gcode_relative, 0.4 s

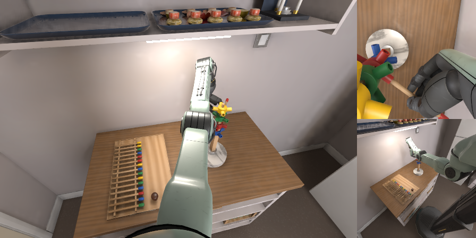R 706 -369 275, -40 -72 -57, 41 41 -81, 5, tips 20 40 148, 31 66 150, 8 64 150, -13 52 68. Base. Head -11 43. Camera 112 -16 821, 72 -14 -68, -19 -98 0

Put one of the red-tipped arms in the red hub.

G91 G1 X-10.8 Y7.1 Z-2.2 A0.0 B0.0 C-0.5 S0.0
